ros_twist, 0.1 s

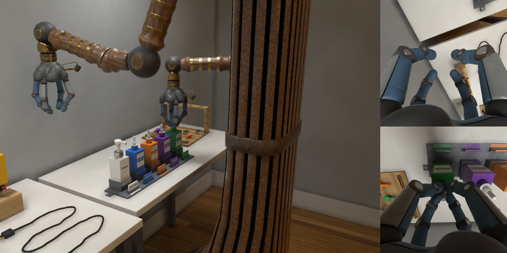R 397 -145 180, 0 3 -100, 70 71 2, 9, tips 0 -14 178, 13 0 179, 0 14 179, -16 0 178. L 614 363 340, 0 0 -100, -91 -43 0, 50, tips 0 35 178, 34 0 179, 0 -35 179, -35 0 179. Base. Camera -549 1271 698, 49 -82 -30, -86 -52 0

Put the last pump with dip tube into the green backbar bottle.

right_twist: {linear: {x: 0.001, y: 0.005, z: -0.001}, angular: {x: 0.00, y: 0.00, z: 0.00}}
right_gripper: {position: 0.002}
right_thumb: {thumb_x: 0.000, thumb_y: -0.108, thumb_z: 0.064}
right_index: {index_x: 0.159, index_y: 0.000, index_z: 0.099}
right_middle: {middle_x: 0.001, middle_y: 0.166, middle_z: 0.098}
right_ring: {ring_x: -0.147, ring_y: -0.001, ring_z: 0.087}
left_twist: {linear: {x: 0.000, y: 0.000, z: 0.000}, angular: {x: 0.00, y: 0.00, z: 0.00}}
left_gripper: {position: 0.051}
left_thumb: {thumb_x: 0.000, thumb_y: 0.000, thumb_z: 0.000}
left_index: {index_x: 0.000, index_y: 0.000, index_z: 0.000}
left_middle: {middle_x: 0.000, middle_y: 0.000, middle_z: 0.000}
left_ring: {ring_x: 0.000, ring_y: 0.000, ring_z: 0.000}
cmd_vel: {linear: {x: 0.000, y: 0.000}, angular: {z: 0.00}}
